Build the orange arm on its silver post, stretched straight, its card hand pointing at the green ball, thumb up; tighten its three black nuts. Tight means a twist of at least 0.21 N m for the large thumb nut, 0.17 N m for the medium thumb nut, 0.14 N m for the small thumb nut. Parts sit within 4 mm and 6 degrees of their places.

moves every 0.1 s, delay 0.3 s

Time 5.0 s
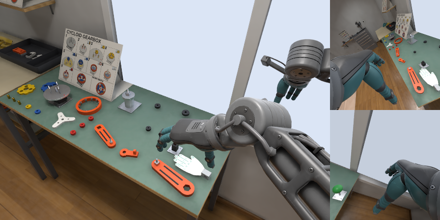C541 R590614388492600500565506575096t515488623i521606624m504606625r487607622e663563334 L511606329497599512586509449096t515512623i521394624m504394625r487393622e567556226

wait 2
Ri501500500r500489501
Ri502500500m501500500r500458494
Rm502500500r502436467
Rm502500500r503447447
Ri501500500r502475456
Rr501495477
Rr500499493
Rt500501500i500499500m500499500r500500495 Lt500499500i500501500m500501500r500501500
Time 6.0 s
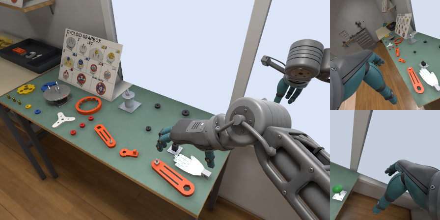C541 R590614388492600500565506575096t515488623i523606624m506606625r489544593e663563334 L511606329497599512586509449096t515512623i521394624m504394625r487393622e567556226

R499501499502500503500t500512501i500485501m500488500r500501496 L505499496501502501500t500489501i500512501m500512500r500512500
R498503497506500507500e513500498 L513498489502504504500i500513501
R499506490511498511500t500514501i500487500m500488500e527500502 L524497481502507506500t500485501i500514501m500512500r500512500
R502507482515496515500t500510500i500496500m500489500e540498502 L532495475504510508500t500492500i500501500m500506500r500506500
R506505467515492517500t500506500i500496500m500495500e550496493 L538493470505513509500t500487501i500507501m500504500r500507500
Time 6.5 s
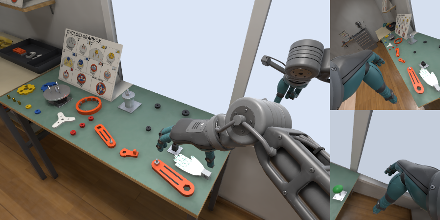C541 R590614388490600501565506575096t515490624i524602625m506604625r490540567e663563334 L511605329496599512585509448096t515509624i521398625m504396625r487396622e568556225

R511502452513488517500t500504500m500495500e555492484 L543493465506515510500t500496500i500503500m500505500
R515499444510486515500t500504500i500497500m500499500e555488483 L545492463508515510500i500503500m500505500r500504500
R518497444508485513500t500511500i500495500m500496500r500500498e551484488 L545492463509515510500i500501499
R517496450505487509500t500501500i500499500m500499500r501500500e541484492 L544492463509515510500t500486499i500505500m500503500
R515496458503489506500t500498500i500501500r500500501e531487495 L544492464509515509500t501472496i500514499m500507499
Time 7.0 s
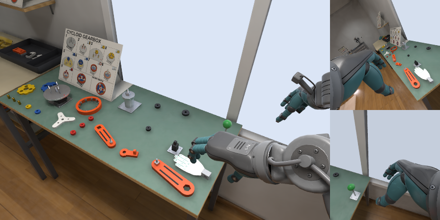C541 R591616376464591520556504583067t515506624i524587625m506589625r490540566e684562331 L528602316485597521571526434065t515491625i521412626m504410625r488411622e575556201

R510496468501492504500r500500501e521490497 L541493467509514508500t500502500i500500499m499500500
R508498478501494502500t500497500 L535494471508512506500i500496500m500498500
R505498488501496501500 L526496478507510505500
L517498484505507503500
R500500500 L510499491503504502500t500503500
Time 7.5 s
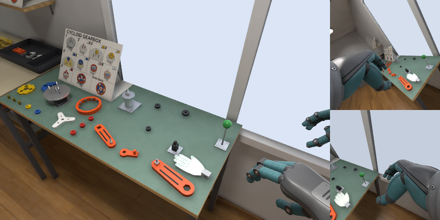C541 R598614353447583518537503593062t515509624i524586625m506586625r490540566e703555327 L549598300477589539548545425041t516475623i521421625m504417625r488412622e589546173

hold
hold
hold
L500500500
B501500499
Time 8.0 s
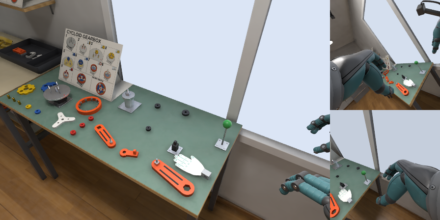C541 R600614348445582516532503595064t515507624i524586625m506586625r490540566e706554327 L559596291477584550534555424065t515493625i521414626m504413625r488412622e601541166

B503500497
B505500494
B508500491
B512500489
B515500486
B518500483
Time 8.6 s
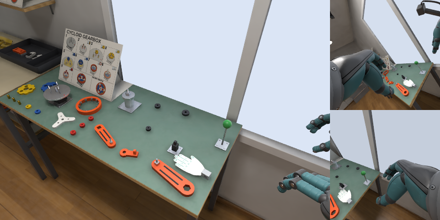C541 R599614349445582517533503594064t515507624i524586625m506586625r490540566e705554327 L558596293478584550533555423065t515493625i521414626m504413625r488412622e599541167

B521501479
B524502477
B527502474
B530502472
B533503469
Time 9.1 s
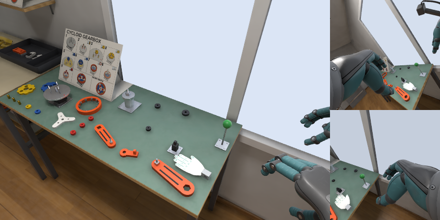C541 R597614355446582520539503592064t515507624i524586625m506587625r490540566e701554328 L553596301480584551529555422065t515493625i521414626m504413625r488412622e586541174

B537504466
B540506464
B543508462
B546509460
B549511458
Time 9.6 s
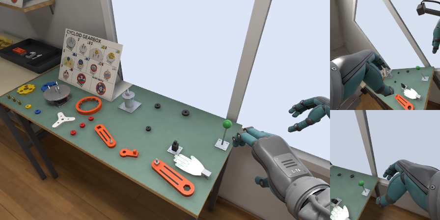C541 R592614366448582525547503588064t515507624i524586625m506587625r490540566e692554329 L543596316485584553522555419065t515493625i521414626m504413625r488412622e562541188

B552513456
B555516454
B557519452
B559522450
B561524449
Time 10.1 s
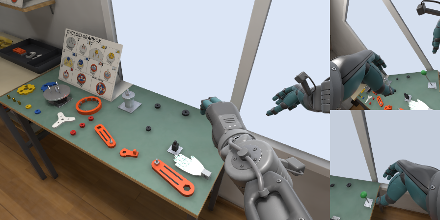C541 R584614382452582532559503580064t515507624i524586625m506587625r490540566e677554331 L528596340493584554510555417065t515493625i521414626m504413625r488412622e527541211

B562528448
B563532447
B564535446
B564538445
B564541444
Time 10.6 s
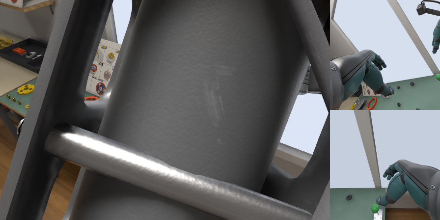C541 R571614403460582541574503567064t515507624i524586625m506587625r490540566e653554334 L508596373504584555493555417065t515493625i521414626m504413625r488412622e484541243

L500500499 B563545443
B562548443
B560551443
B558554443
B555556443
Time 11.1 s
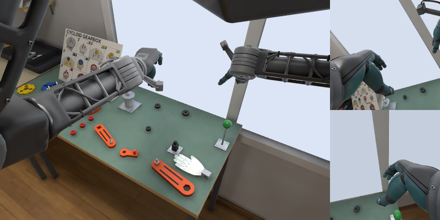C541 R555614422469582548586503551064t515507624i524586625m506587625r490540566e622554337 L488596405515584553477555420065t515493625i521414626m504413625r488412622e438541283

B553557443
B550559444
B546560444
B543561445
B540561445
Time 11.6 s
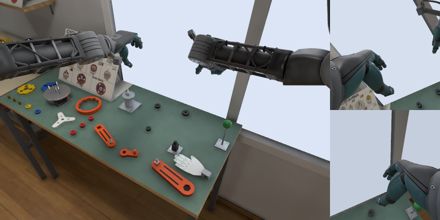C541 R537614438479582553595503532064t515507624i524586625m506587625r490540566e585554341 L468596435526584549460555426065t515493625i521414626m504413625r488412622e394541326

B536561446
B532560448
B529559449
B526558450
B523556452
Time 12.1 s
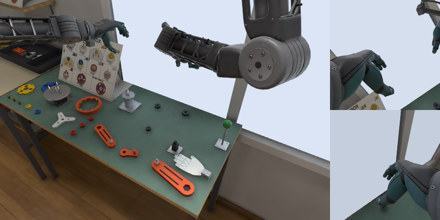C541 R520614450490582557599503512064t515507624i524586625m506587625r490540566e547554345 L451596461535584543446555436065t515493625i521414626m504413625r488412622e357541369

B519553454
B516551456
B514549457
B512546459
B509543461
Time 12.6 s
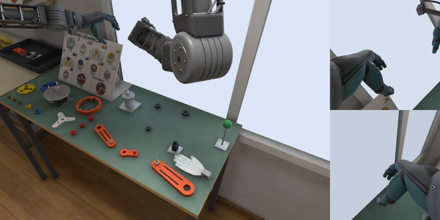C541 R504614457501582557600503494064t515507624i524586625m506587625r490540566e513554349 L439596480542584536436555447065t515493625i521414626m504413625r488412622e329541406

B507539464
B506536466
B504534469
B503531471
B503527474
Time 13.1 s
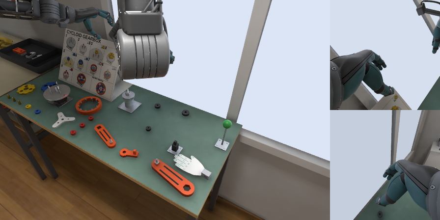C541 R492614459509582556598503480064t515507624i524586625m506587625r490540566e484554351 L430596492547584529429555457065t515493625i521414626m504413625r488412622e311541435

B502524476
B500521479
B500518482
B500515485
B500512488
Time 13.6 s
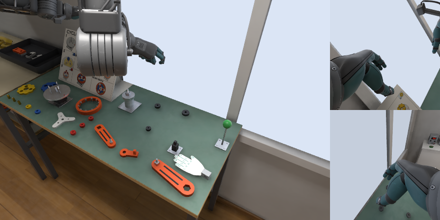C541 R484614460515582555595503470064t515507624i524586625m506587625r490540566e465554353 L426596499549584524425555464065t515493625i521414626m504413625r488412622e302541454

B500509491
B500506493
hold
hold
hold
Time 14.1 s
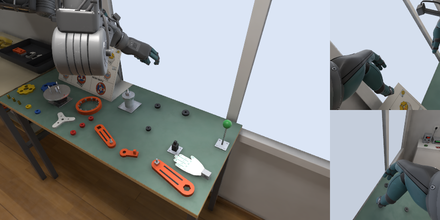C541 R479614459518582554594503465064t515507624i524586625m506587625r490540566e455554354 L424596501550584521423555468065t515493625i521414626m504413625r488412622e297541463

hold
hold
R502504490499506501500t500494500i500505500m500505500
R504509480497512501500
R506515469496518502500
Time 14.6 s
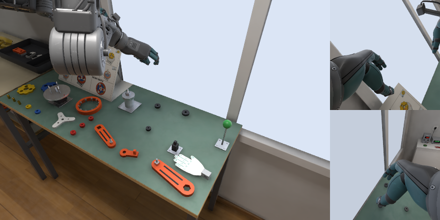C541 R479614459518582554593503464064t515507624i524586625m506587625r490540566e454554354 L424596501551584521423555469065t515493625i521414626m504413625r488412622e297541464

R509518462496523503500
R511522455495527504500
R511524451494530505500e480498503
R512525449494531506500e483499505
R513526449495531506500
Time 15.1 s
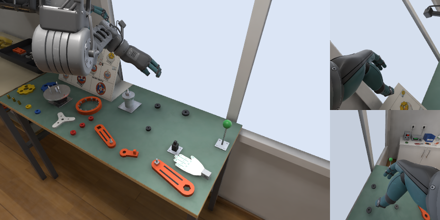C541 R482619447528585545582504443074t515502624i524591625m506591625r490540566e447552353 L424596501551584521423555469065t515493625i521414626m504413625r488412622e297541464

R513527449496530507500
R513527450496530507500
R514527450497530508500
R513527451498531508500e498505510
R514528449499530508500e504506509
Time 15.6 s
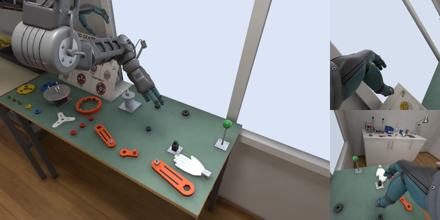C541 R490635417535592517534504406075t515502624i524591625m506591625r490540566e438552355 L424596501551584521423555469065t515493625i521414626m504413625r488412622e297541464

R515529450500529509500e507507511
R514530451501529509500e512508512
R514532451502529509500
R514534451503528510500
R514534454504526510500
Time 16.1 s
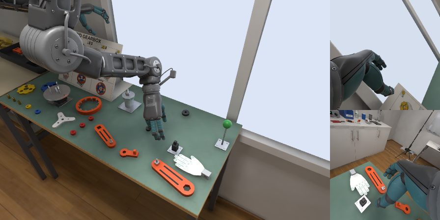C541 R497650390524597498480503402075t515502624i524591625m506591625r490540566e437554361 L424596501551584521423555469065t515493625i521414626m504413625r488412622e297541464

R511532462504522509500
R508530471504516508500
R505524482503510506500
R503517490502505505500
R501509497501502503500
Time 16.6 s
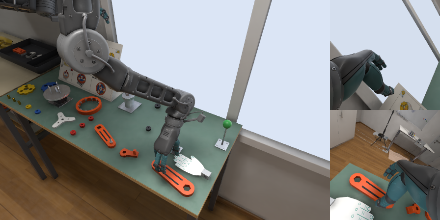C541 R502666368507600497440502420075t515502624i524591625m506591625r490540566e450559367 L424596501551584521423555469065t515493625i521414626m504413625r488412622e297541464

hold
R500500500
hold
R501501500t500501500
R503508501t500508501i500496501m500496500r500500499
R506514503500500499500t500504500i500495500m500495500r500500499
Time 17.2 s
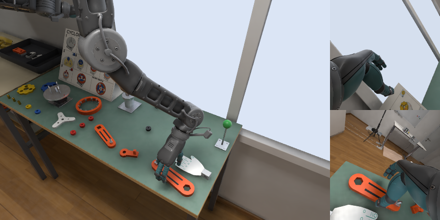C541 R504674364500600500432500426075t515502624i524591625m506591625r490540566e461561371 L424596501551584521423555469065t515493625i521414626m504413625r488412622e297541464

R505518503t500504500r500501500
R502518501t500501499m500497500r500500501
R500515500t500504500i500499500m500496500r500500501
R500511500t501514499i500494500m500492499r500500497
R499508500t500504500i500498500m500498500r500500499
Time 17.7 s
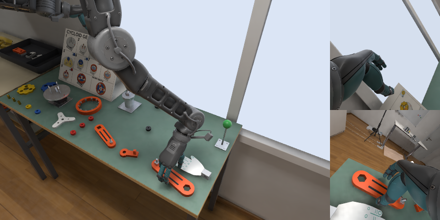C541 R505678364501600500432500426066t515507625i524587626m506588625r490540565e466561376 L424596501551584521423555469065t515493625i521414626m504413625r488412622e297541464

R500504500t501514499i500492500m500493499r500500498
Rt499494500i500501500m500503500r500500502
Rt500495500
Rt500502500i500498500m500498500
R500501500t501519497i499490499m500490499r500500498
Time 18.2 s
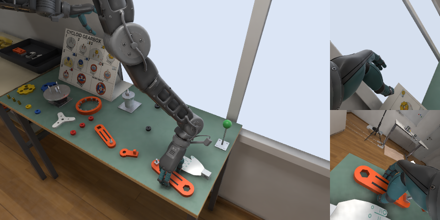C541 R505685364501600500432500426051t515515624i524582626m506581625r490540565e474561381 L424596501551584521423555469065t515493625i521414626m504413625r488412622e297541464

Rt502532493i499484498m500484497r500500497
Rt499500500i500499500m500500501r500500501
Rt501510498i500493499m500495499r500500501
Rt502522495i499488498m500489497r500500498
Rt503531491i499484497m500485495r500500497
